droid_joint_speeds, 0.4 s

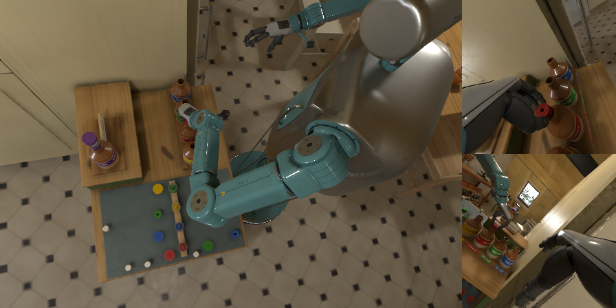R joints -2 71 -36 125 35 -7 16, 354 -201 311, 33 34 -88, 62 63 48, 96, tips 15 -12 123, 21 106 124, 4 106 125. L joints 35 43 -73 105 12 -56 64, 416 161 182, 0 -2 -100, -98 20 -1, 22, tips 11 -28 123, 25 -64 125, 6 -65 125. Torso joints 527. Base. Camera 165 535 1194, 4 -33 -94, -83 -54 15

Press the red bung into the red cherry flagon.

[0.01, 0.00, -0.01, 0.00, 0.01, 0.00, 0.00, 0.00, 0.000, 0.000, 0.000, 0.000, 0.000, 0.000, 0.000, 0.000, 0.000, -0.05, -0.03, -0.01, -0.07, -0.06, 0.06, 0.02, 0.93, 0.005, 0.001, 0.001, 0.000, 0.000, 0.000, 0.000, 0.000, 0.000, 0.000, 0.000, 0.000, 0.000]
